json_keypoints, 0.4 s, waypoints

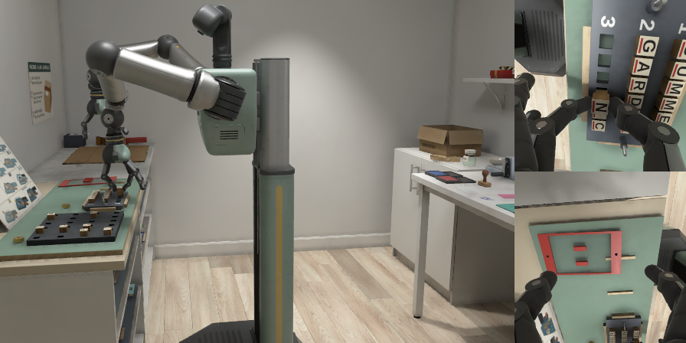R 511 -411 202, -1 -1 -100, -100 -1 1, 100, tips 0 -59 145, 23 101 130, 0 58 147, -23 102 129. L 407 -30 70, -5 1 -100, 100 0 -5, 13, tips 0 16 144, 23 -78 145, 0 -14 146, -23 -77 145. Base. Camera 216 1772 454, -15 -97 -19, -99 16 0
{"right": {"points": [512.1, -410.4, 321.8, 571.4, -410.4, 201.5, 451.5, -411.7, 202.2], "thumb": [0.0, -59.4, 145.4], "index": [23.0, 101.3, 130.4], "middle": [0.0, 58.2, 146.6], "ring": [-23.0, 102.2, 129.3]}, "left": {"points": [413.4, -31.3, 189.8, 423.8, -29.9, 69.1, 390.9, -29.9, 70.8], "thumb": [0.0, 16.2, 144.4], "index": [23.0, -77.5, 145.2], "middle": [0.0, -14.5, 146.0], "ring": [-23.0, -77.1, 144.9]}, "base": [0.0, 0.0, 0.000]}

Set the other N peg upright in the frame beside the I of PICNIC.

{"right": {"points": [512.3, -410.3, 321.7, 571.6, -410.4, 201.4, 451.6, -411.7, 202.1], "thumb": [0.0, -59.7, 145.3], "index": [23.0, 103.2, 129.2], "middle": [0.0, 58.6, 146.9], "ring": [-23.0, 102.3, 129.2]}, "left": {"points": [415.9, -30.9, 186.6, 417.5, -30.1, 66.2, 397.5, -30.1, 67.6], "thumb": [0.0, 0.9, 137.7], "index": [23.0, -78.1, 144.7], "middle": [0.0, 8.5, 135.1], "ring": [-23.0, -77.2, 144.8]}, "base": [0.0, -0.1, 0.000]}
